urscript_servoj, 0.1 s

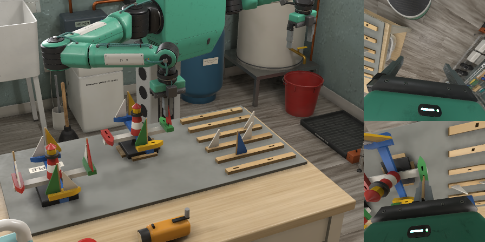R joints 86 76 -82 122 91 -93 60, 461 -383 982, 0 1 -100, 24 97 1, 3. L joints 105 58 -87 120 -75 100 -116, 470 261 1095, 0 1 -100, 0 100 1, 110. Torso joints 614. Base. Camera 1748 -1349 1833, -68 55 -48, 62 78 1
servoj([1.4983, 1.3296, -1.4397, 2.1254, 1.5921, -1.6267, 1.0426]) # right
rq_move(247) # right
servoj([1.8405, 1.0129, -1.5157, 2.1022, -1.3035, 1.7459, -2.0254]) # left
rq_move(0) # left
set_torso([0.614])
set_base([0.000, 0.000, 0.0000])

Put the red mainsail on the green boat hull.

servoj([1.4961, 1.3319, -1.4609, 2.1252, 1.5789, -1.6073, 1.0402]) # right
rq_move(255) # right
servoj([1.8390, 1.0133, -1.5165, 2.1031, -1.3052, 1.7444, -2.0254]) # left
set_torso([0.615])
set_base([0.000, 0.000, 0.0002])
